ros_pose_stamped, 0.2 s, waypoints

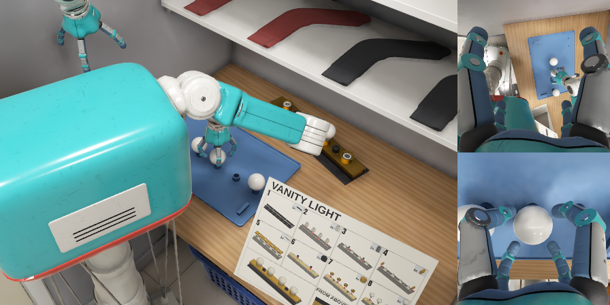R 169 -424 66, -2 1 -100, -91 41 2, 61, tips 0 -37 123, 38 0 123, 0 37 123, -37 0 123. L 272 -140 511, 32 -19 -93, 78 -50 37, 126, tips 0 73 123, 73 0 123, 0 -73 123, -73 0 123. Base. Camera -698 70 1157, 58 -36 -73, -51 -86 2
right_pose: {position: {x: 0.1688, y: -0.4238, z: 0.0661}, orientation: {x: 0.541, y: -0.841, z: -0.007, w: 0.005}}
right_gripper: {position: 0.0607}
right_thumb: {thumb_x: 0.0000, thumb_y: -0.0375, thumb_z: 0.1231}
right_index: {index_x: 0.0376, index_y: 0.0000, index_z: 0.1232}
right_middle: {middle_x: 0.0000, middle_y: 0.0366, middle_z: 0.1230}
right_ring: {ring_x: -0.0369, ring_y: 0.0000, ring_z: 0.1228}
left_pose: {position: {x: 0.2718, y: -0.1405, z: 0.5106}, orientation: {x: 0.861, y: 0.472, z: 0.098, w: 0.162}}
left_gripper: {position: 0.1261}
left_thumb: {thumb_x: 0.0000, thumb_y: 0.0727, thumb_z: 0.1231}
left_index: {index_x: 0.0728, index_y: 0.0000, index_z: 0.1231}
left_middle: {middle_x: 0.0000, middle_y: -0.0728, middle_z: 0.1231}
left_ring: {ring_x: -0.0728, ring_y: 0.0000, ring_z: 0.1231}
base: {forward: 0.0000, left: 0.0000, turn_left: 0.000}

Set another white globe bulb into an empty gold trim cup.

right_pose: {position: {x: 0.1698, y: -0.4249, z: 0.0570}, orientation: {x: 0.541, y: -0.841, z: 0.002, w: 0.001}}
right_gripper: {position: 0.0609}
right_index: {index_x: 0.0382, index_y: 0.0000, index_z: 0.1225}
right_middle: {middle_x: 0.0000, middle_y: 0.0369, middle_z: 0.1230}
right_ring: {ring_x: -0.0366, ring_y: 0.0000, ring_z: 0.1227}
left_pose: {position: {x: 0.2721, y: -0.1404, z: 0.5102}, orientation: {x: 0.861, y: 0.472, z: 0.097, w: 0.161}}
